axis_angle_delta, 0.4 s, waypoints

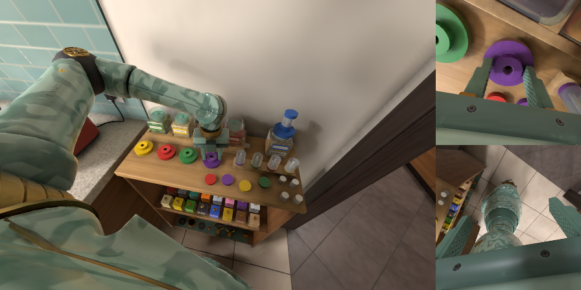R 299 -340 323, 0 -1 -100, -49 -87 1, 110. L 432 208 31, -1 1 -100, 46 -89 -1, 46. Base. Head 27 48. Camera 147 36 464, 59 31 -74, 46 -89 0

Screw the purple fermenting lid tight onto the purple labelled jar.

right position: 0.0 0.0 0.0
left position: 0.0 0.0 -0.1; rotation: -0.83 -0.55 -0.03 0.5; gripper: 3.1
base: 0.0 0.0 0.0
head: -0.1 0.0
